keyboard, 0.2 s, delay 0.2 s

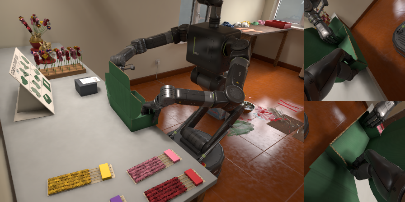R -162 636 1111, -30 95 3, 52 19 -83, 0, tips 15 38 124, 21 50 125, 5 50 125, -12 48 121, -27 51 110. L 36 641 923, -9 99 -5, 53 0 -85, 4, tips 15 -35 123, 20 -53 125, 5 -54 124, -13 -54 122, -28 -55 109. Base. Camera 1439, 3 50 87, 100 -6 0

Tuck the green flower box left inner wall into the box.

R> thumb -2 -17 13 index 2 13 10 middle 0 2 1 little 6 0 0 L> a1 r5 z3 thumb 0 0 1 index -1 -1 0 middle 0 -1 0 ring 0 -1 0 little -1 -1 0
